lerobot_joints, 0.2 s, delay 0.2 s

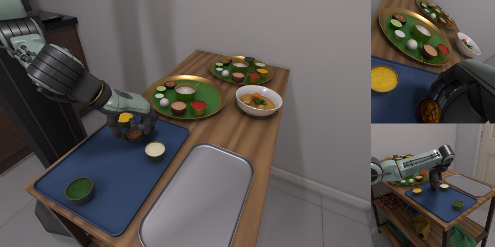R joints 8 5 97 37 -95 -78, 505 64 59, 0 0 -100, 26 97 0, 49, tips 20 21 148, 31 89 150, 8 89 149, -13 49 73. Torso joints 802. Base. Camera 874 -172 456, -46 60 -65, 77 63 4
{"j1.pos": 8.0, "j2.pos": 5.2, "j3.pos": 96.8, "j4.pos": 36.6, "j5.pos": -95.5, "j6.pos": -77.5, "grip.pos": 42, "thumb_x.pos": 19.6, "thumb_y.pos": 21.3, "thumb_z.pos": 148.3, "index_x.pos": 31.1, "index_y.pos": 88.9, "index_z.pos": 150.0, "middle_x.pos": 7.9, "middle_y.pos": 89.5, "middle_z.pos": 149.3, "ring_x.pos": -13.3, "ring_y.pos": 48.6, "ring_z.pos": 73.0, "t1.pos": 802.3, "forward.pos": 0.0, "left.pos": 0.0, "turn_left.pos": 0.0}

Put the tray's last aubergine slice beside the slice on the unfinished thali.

{"j1.pos": -5.7, "j2.pos": -2.8, "j3.pos": 109.0, "j4.pos": 30.5, "j5.pos": -84.5, "j6.pos": -54.0, "grip.pos": 30, "thumb_x.pos": 20.4, "thumb_y.pos": 27.6, "thumb_z.pos": 147.6, "index_x.pos": 30.8, "index_y.pos": 86.2, "index_z.pos": 149.1, "middle_x.pos": 7.9, "middle_y.pos": 86.7, "middle_z.pos": 148.7, "ring_x.pos": -13.4, "ring_y.pos": 49.9, "ring_z.pos": 69.9, "t1.pos": 802.3, "forward.pos": 0.0, "left.pos": 0.0, "turn_left.pos": 0.0}
